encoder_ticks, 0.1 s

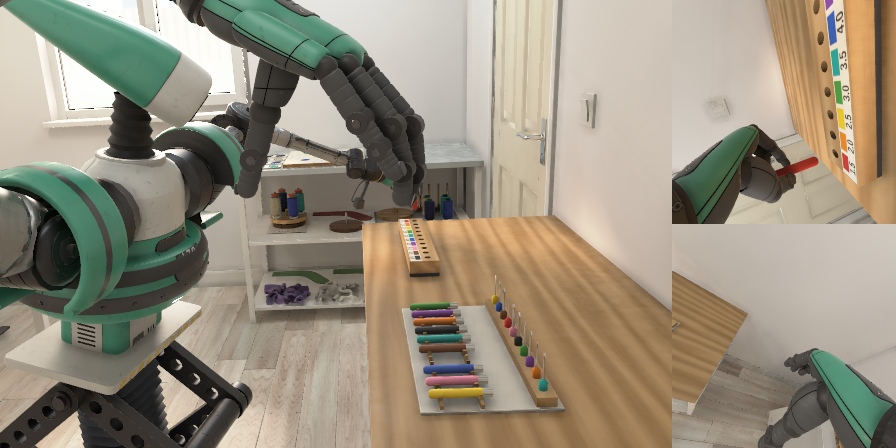R joints 8 121 31 90 114 -79 16, 482 -387 434, 0 0 -100, 100 0 0, 96, tips 15 -12 123, 21 106 124, 4 106 125, -13 107 122, -28 104 102. L joints 57 108 -79 73 67 2 -27, 372 857 129, 18 85 -49, -98 21 0, 2, tips 16 -34 124, 16 -58 126, 6 -45 63, -10 -43 56, -22 -42 51. Torso joints 201. Base. Camera 600 -780 522, -26 92 -28, 97 26 -5
2142,3423,2404,3071,3345,1150,2225,96,15,-12,123,21,106,124,4,106,125,-13,107,122,-28,104,102,2694,3280,1150,2878,2816,2072,1741,2,16,-34,124,16,-58,126,6,-45,63,-10,-43,56,-22,-42,51,201,0,0,2048

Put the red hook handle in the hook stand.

2142,3424,2404,3072,3345,1150,2226,96,15,-12,123,21,106,124,4,106,125,-13,107,122,-28,104,102,2791,3264,1073,2870,2820,2065,1703,0,17,-44,121,18,-48,122,6,-45,63,-10,-43,56,-21,-41,51,201,0,0,2048
